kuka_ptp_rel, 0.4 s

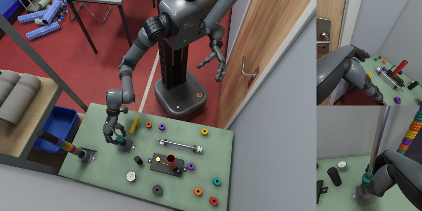R joints -18 36 37 116 25 -76 68, 404 -644 136, 46 11 -88, 23 -97 0, 36, tips 17 18 124, 26 70 125, 6 71 124, -14 43 56. L joints 151 35 -113 144 -146 58 33, 381 -99 265, 24 -83 -50, -97 -26 -3, 96, tips 17 13 122, 29 -106 123, 6 -107 125, -18 -107 121. Torso joints 581. Base. Camera 787 -549 1051, -43 16 -89, 49 87 -8

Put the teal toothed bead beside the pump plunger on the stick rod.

R: GRIP(56.7)
R: SET_thumb({thumb_x 0.0, thumb_y -8.0, thumb_z 0.2})
R: SET_index({index_x 1.4, index_y 13.9, index_z 0.3})
R: SET_middle({middle_x 0.0, middle_y 10.8, middle_z -0.1})
R: SET_ring({ring_x -0.2, ring_y -2.7, ring_z 6.1})
